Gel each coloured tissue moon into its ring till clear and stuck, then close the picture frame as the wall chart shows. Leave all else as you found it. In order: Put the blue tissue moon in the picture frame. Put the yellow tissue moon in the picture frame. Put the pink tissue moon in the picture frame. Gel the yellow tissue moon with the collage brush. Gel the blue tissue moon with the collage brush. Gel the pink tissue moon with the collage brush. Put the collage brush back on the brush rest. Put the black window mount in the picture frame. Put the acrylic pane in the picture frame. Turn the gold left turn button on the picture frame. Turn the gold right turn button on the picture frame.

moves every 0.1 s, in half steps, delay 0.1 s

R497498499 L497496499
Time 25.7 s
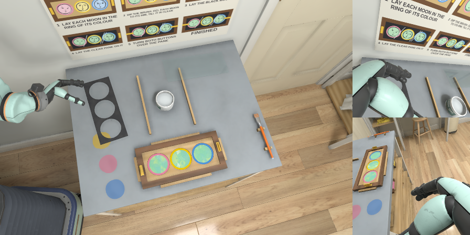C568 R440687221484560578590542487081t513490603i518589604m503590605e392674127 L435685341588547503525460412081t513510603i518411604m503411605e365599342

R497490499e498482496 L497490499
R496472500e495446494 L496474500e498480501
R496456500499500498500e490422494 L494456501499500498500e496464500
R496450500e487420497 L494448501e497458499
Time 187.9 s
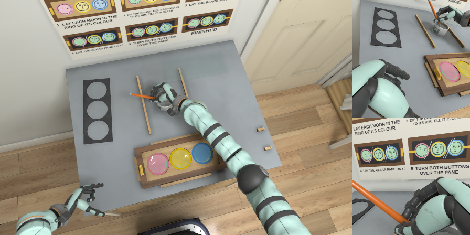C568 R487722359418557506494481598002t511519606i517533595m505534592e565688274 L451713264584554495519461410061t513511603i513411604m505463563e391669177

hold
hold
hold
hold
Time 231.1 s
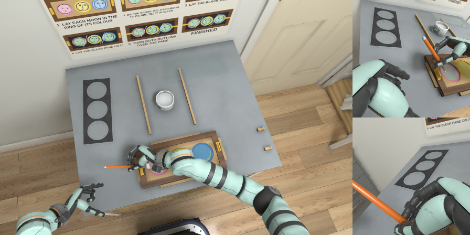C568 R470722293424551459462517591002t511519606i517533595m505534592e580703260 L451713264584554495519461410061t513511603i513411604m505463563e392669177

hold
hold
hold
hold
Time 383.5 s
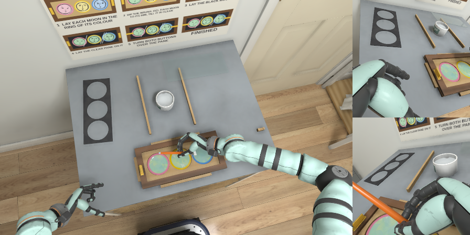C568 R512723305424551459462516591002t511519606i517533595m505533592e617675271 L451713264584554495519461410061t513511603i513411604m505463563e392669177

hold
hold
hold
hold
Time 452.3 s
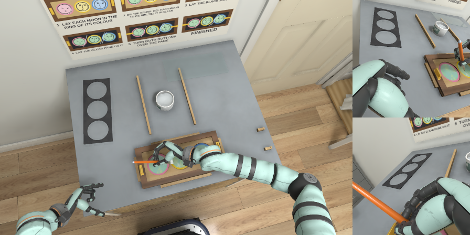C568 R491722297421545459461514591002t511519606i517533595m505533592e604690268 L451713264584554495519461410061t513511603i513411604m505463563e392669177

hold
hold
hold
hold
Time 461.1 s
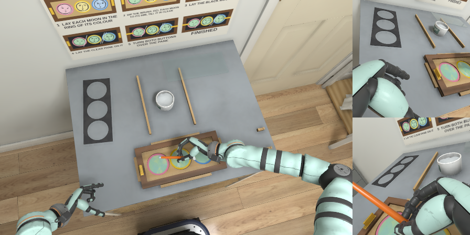C568 R512722301420544459461514591002t511519606i517533595m505533592e618672271 L451713264584554495519461410061t513511603i513411604m505463563e391669177

hold
hold
hold
hold
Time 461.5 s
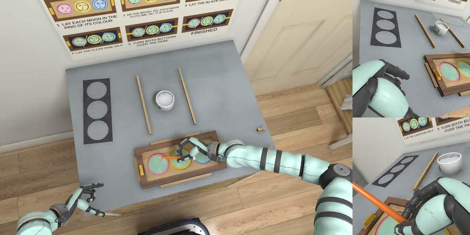C568 R512722301420544459461514591002t511519606i517533595m505533592e618672271 L451713264584554495519461410061t513511603i513411604m505463563e391669177

hold
hold
hold
hold
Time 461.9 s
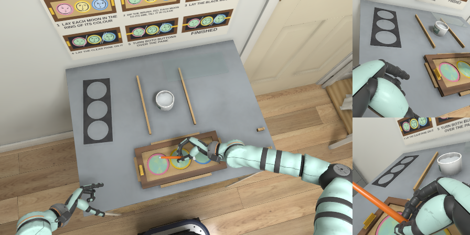C568 R512722301420544459461514591002t511519606i517533595m505533592e618672271 L451713264584554495519461410061t513511603i513411604m505463563e391669177

hold
hold
hold
hold
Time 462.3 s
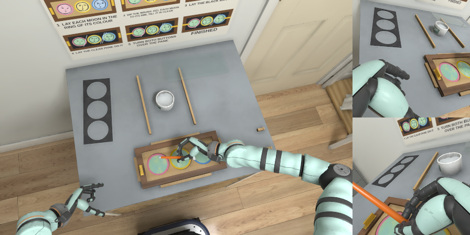C568 R512722301420544459461514591002t511519606i517533595m505533592e618672271 L451713264584554495519461410061t513511603i513411604m505463563e391669177

hold
hold
hold
hold
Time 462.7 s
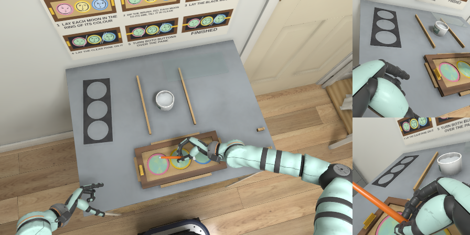C568 R512722301420544459461514591002t511519606i517533595m505533592e618672271 L451713264584554495519461410061t513511603i513411604m505463563e391669177

hold
hold
hold
hold
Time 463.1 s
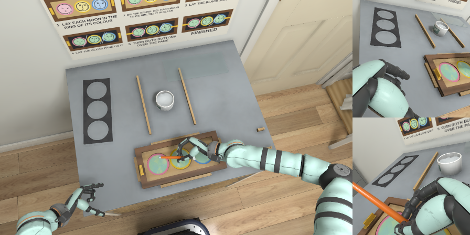C568 R512722301420544459461514591002t511519606i517533595m505533592e618672271 L451713264584554495519461410061t513511603i513411604m505463563e391669177

hold
hold
hold
hold
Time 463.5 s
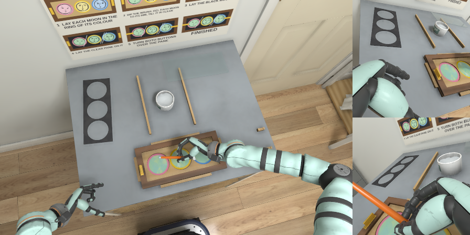C568 R512722301420544459461514591002t511519606i517533595m505533592e618672271 L451713264584554495519461410061t513511603i513411604m505463563e391669177

hold
hold
hold
hold
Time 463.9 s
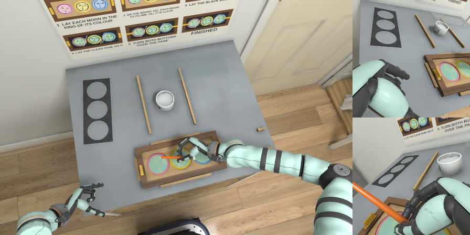C568 R512722301420544459461514591002t511519606i517533595m505533592e618672271 L451713264584554495519461410061t513511603i513411604m505463563e391669177

hold
hold
hold
R496482504
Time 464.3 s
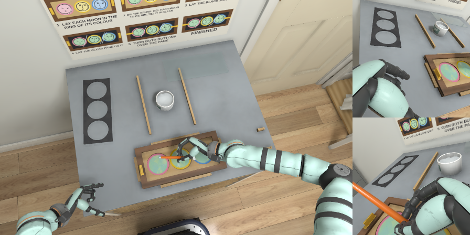C568 R512722301420544459461514591002t511519606i517533595m505533592e618672271 L451713264584554495519461410061t513511603i513411604m505463563e391669177

R492466515
R487452527502502499500
R482446540504504500500
R473458558509508500500
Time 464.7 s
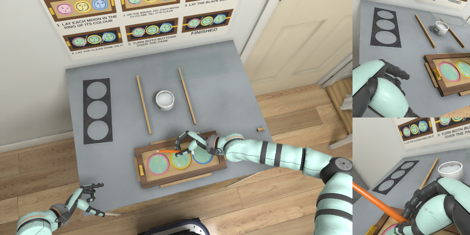C568 R509713308420545461462513592002t511519606i517533595m505533592e616665276 L451713264584554495519461410061t513511603i513411604m505463563e391669177

R468476574513514500500
R465486582516518501500
R467492586517518503500
R467494586519518502500
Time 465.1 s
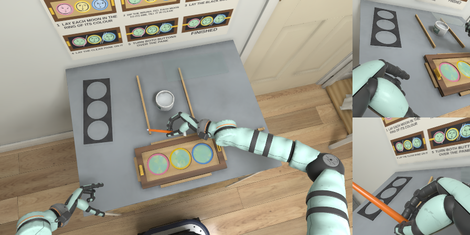C568 R501710326416548474472502596002t511519606i517533595m505533592e606671279 L451713264584554495519461410061t513511603i513411604m505463563e391669177

R465494587518520500500
R465494587518520500500
R466494584519518502500
R467494581516518501500
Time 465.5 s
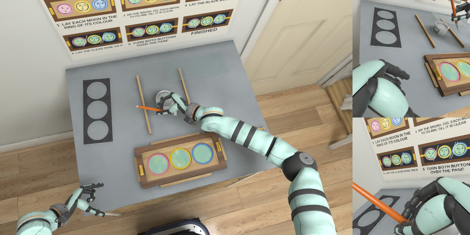C568 R492709345414550492484489598002t511519606i517533595m505533592e591675281 L451713264584554495519461410061t513511603i513411604m505463563e391669177

R469498573516518501500
R478516554512514501500
R487532533507510501500
R495538518
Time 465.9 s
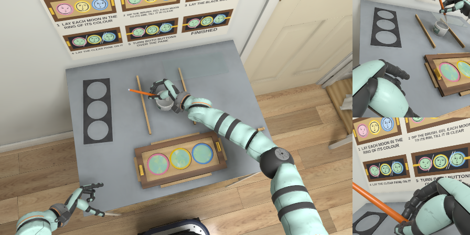C568 R487711357413549503493482598002t511519606i517533595m505533592e578674283 L451714264584554495519461410061t513511603i513411604m505463563e391669177

R501542506
R504536500
R504528498
R504514498
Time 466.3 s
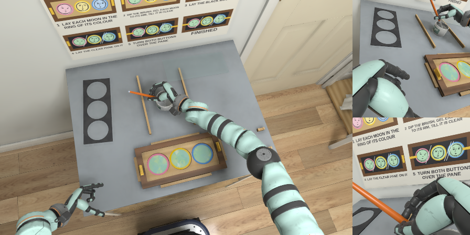C568 R487720359413549505494480598002t511519606i517533595m505533592e569673283 L451713264584554495519461410061t513511603i513411604m505463563e391669177

R503502496502500499500
R503496496
hold
hold
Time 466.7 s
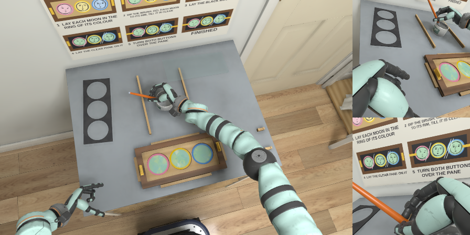C568 R487721359413549505494480598002t511519606i517533595m505533592e566673283 L451713264584554495519461410061t513511603i513411604m505463563e391669177

hold
hold
R504494496
hold
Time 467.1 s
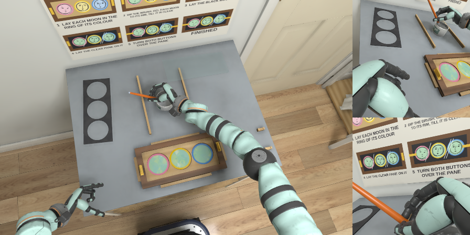C568 R487721359413549505494480598002t511519606i517533595m505533592e566673283 L451713264584554495519461410061t513511603i513411604m505463563e391669177

R504496496
hold
hold
hold
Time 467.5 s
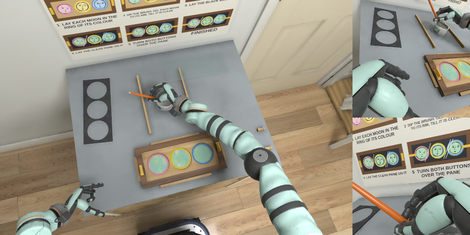C568 R487721359413549505494480598002t511519606i517533595m505533592e567673283 L451713264584554495519461410061t513511603i513411604m505463563e391669177

hold
hold
hold
hold
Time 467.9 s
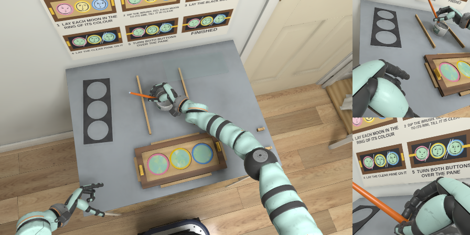C568 R487721359413549505494480598002t511519606i517533595m505533592e567673283 L451713264584554495519461410061t513511603i513411604m505463563e391669177

hold
hold
hold
hold
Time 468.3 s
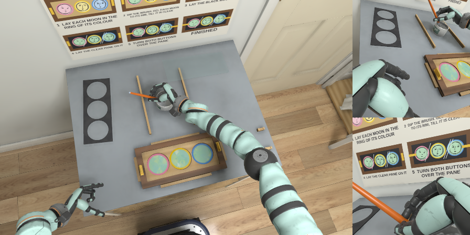C568 R487721359413549505494480598002t511519606i517533595m505533592e567673283 L451713264584554495519461410061t513511603i513411604m505463563e391669177

hold
hold
hold
hold
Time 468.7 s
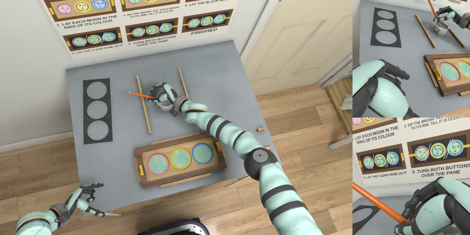C568 R487721359413549505494480598002t511519606i517533595m505533592e567673283 L451713264584554495519461410061t513511603i513411604m505463563e391669177

hold
hold
R503494496
R503480496
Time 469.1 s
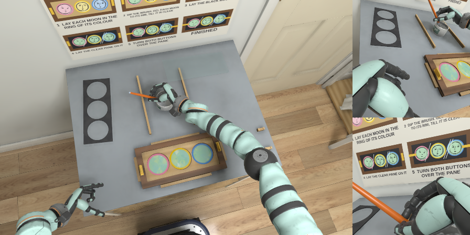C568 R487721359413549505494480598002t511519606i517533595m505533592e567673283 L451713264584554495519461410061t513511603i513411604m505463563e391669177

R503462496
R504448494
R502444490497496499500
R495454476489488501500
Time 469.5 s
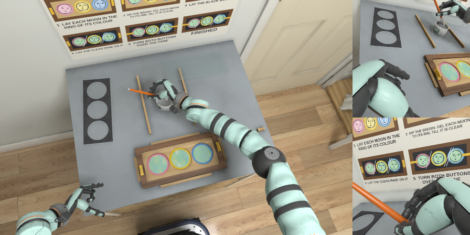C568 R487713359413549505494480598002t511519606i517533595m505533592e572673284 L451713264584554495519461410061t513511603i513411604m505463563e391669177

R492472462482482500500
R497488459478478500500
R500496460477478498500
R499496458476478496500
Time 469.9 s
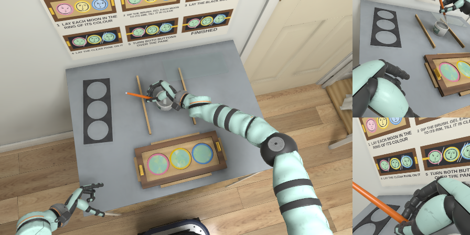C568 R485709350414549484479496598002t511519606i517533595m505533592e572654289 L451714264584554495519461410061t513511603i513411604m505463563e391669177

R497496454477476498500
R497500444477476498500
R496506433480480496500
R498512423488488499500
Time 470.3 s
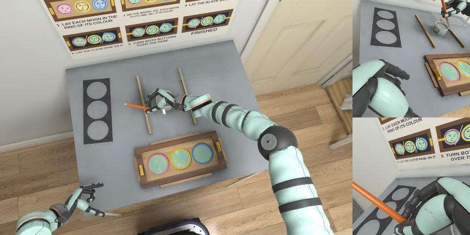C568 R484710338419546462464512592002t511519606i517533595m505533592e569646290 L451714264584554495519461410061t513511603i513411604m505463563e391669177

R499518413496494500500
R499520409
R497522408
R497522408498498501500
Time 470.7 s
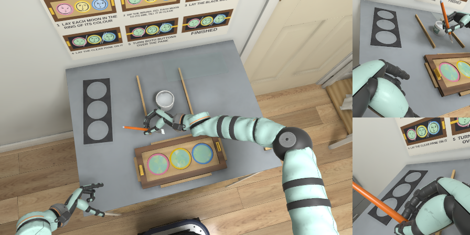C568 R483714321420545460462514591002t511519606i517533595m505533592e579650290 L451713264584554495519461410061t513511603i513411604m505463563e391669177

R499518413
R502514423
R502514428
R500512442
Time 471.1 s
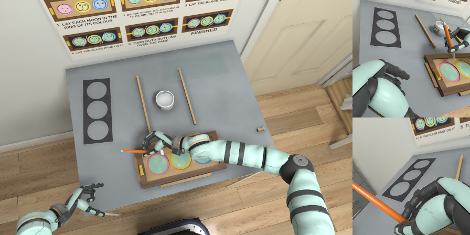C568 R482720301421545459461515591002t511519606i517533595m505533592e595683276 L451713264584554495519461410061t513511603i513411604m505463563e391669177

R499508462
R499502480
hold
R503498496
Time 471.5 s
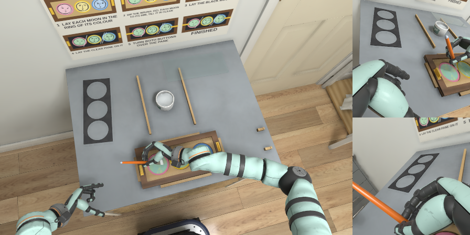C568 R482721296420545459461514591002t511519606i517533595m505533592e596688273 L451713264584554495519461410061t513511603i513411604m505463563e391669177

hold
hold
hold
hold
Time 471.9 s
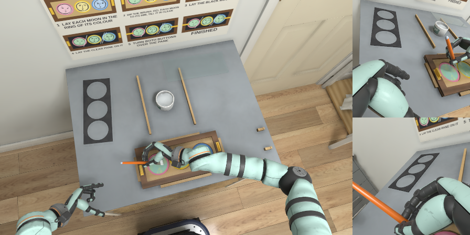C568 R482721296420544459461515591002t511519606i517533595m505533592e596688272 L451713264584554495519461410061t513511603i513411604m505463563e391669177

R500498500
hold
hold
hold
